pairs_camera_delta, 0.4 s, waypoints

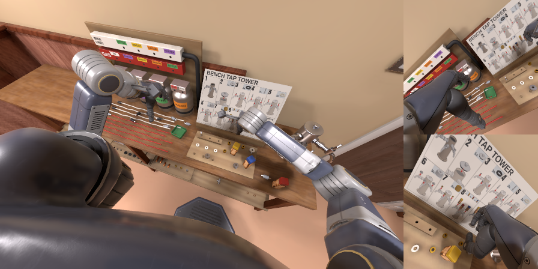R 182 -27 660, 0 54 84, 33 -80 51, 9, tips 18 30 106, 18 64 108, 6 43 74, -10 40 66, -22 39 59. L -161 -102 510, 0 53 85, -33 80 -50, 96, tips 15 12 123, 21 -106 124, 4 -106 125, -13 -107 122, -28 -104 102. Base. Camera 1508, 0 -53 -85

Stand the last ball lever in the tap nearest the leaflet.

R: position x=-138 y=-9 z=+71 rotation rx=+0.5 ry=-4.3 rz=-7.0 grip=+1 thumb thumb_x=+0 thumb_y=+0 thumb_z=+0 index index_x=+0 index_y=+0 index_z=+0 middle middle_x=+0 middle_y=+0 middle_z=+0 ring ring_x=+0 ring_y=+0 ring_z=-1 little little_x=+1 little_y=+0 little_z=-1 | L: position x=+0 y=+0 z=+0 | base forward=+0 left=+0 turn_left=+0.0
